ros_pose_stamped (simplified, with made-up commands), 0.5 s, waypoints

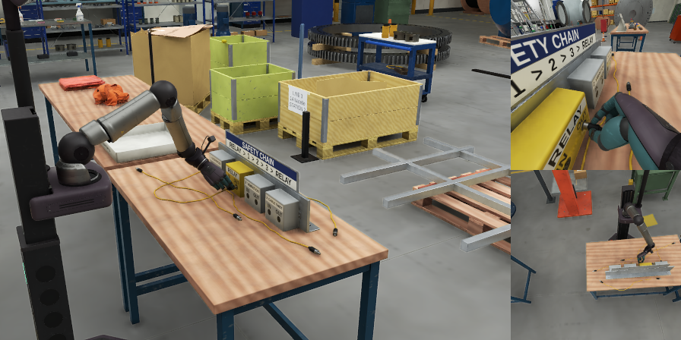R 661 95 49, 63 1 -77, 2 -100 0, 1, tips 12 36 123, 16 58 125, 7 45 63, -10 43 55, -22 42 50. Base. Camera -187 -1751 915, 43 83 -37, 89 -46 0
pose: {position: {x: 0.6610, y: 0.0946, z: 0.0489}, orientation: {x: -0.941, y: -0.009, z: -0.337, w: 0.003}}
gripper: {position: 0.0008}
thumb: {thumb_x: 0.0125, thumb_y: 0.0358, thumb_z: 0.1234}
index: {index_x: 0.0158, index_y: 0.0583, index_z: 0.1252}
middle: {middle_x: 0.0068, middle_y: 0.0449, middle_z: 0.0626}
ring: {ring_x: -0.0098, ring_y: 0.0430, ring_z: 0.0555}
little: {little_x: -0.0219, little_y: 0.0418, little_z: 0.0505}
base: {forward: 0.0000, left: 0.0000, turn_left: 0.000}

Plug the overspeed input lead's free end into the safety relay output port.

pose: {position: {x: 0.6609, y: 0.0946, z: 0.0485}, orientation: {x: -0.942, y: -0.010, z: -0.337, w: 0.003}}
gripper: {position: 0.0208}
thumb: {thumb_x: 0.0137, thumb_y: 0.0188, thumb_z: 0.1239}
index: {index_x: 0.0155, index_y: 0.0758, index_z: 0.1249}
middle: {middle_x: 0.0069, middle_y: 0.0447, middle_z: 0.0649}
ring: {ring_x: -0.0098, ring_y: 0.0415, ring_z: 0.0595}
little: {little_x: -0.0214, little_y: 0.0403, little_z: 0.0534}
base: {forward: -0.0002, left: -0.0001, turn_left: 0.000}
